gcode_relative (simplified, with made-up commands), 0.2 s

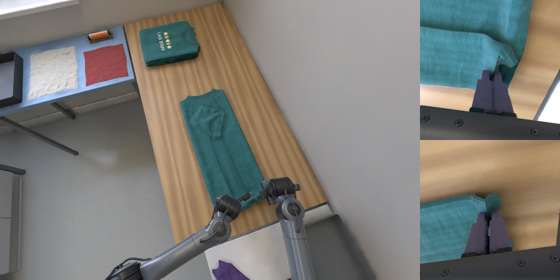R 312 -242 46, 1 0 -100, -94 -35 -1, 8. L 242 -59 45, 1 1 -100, -94 -35 -1, 5. Base. Head 2 69. Camera 216 2 935, 36 1 -93, 3 -100 0

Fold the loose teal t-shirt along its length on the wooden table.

T1 G91 G1 X7.5 Y3.7 Z16.9 A0.5 B-1.4 C0.2 S4.1
T2 G91 G1 X8.4 Y3.2 Z18.1 A0.4 B-1.3 C0.0 S0.0
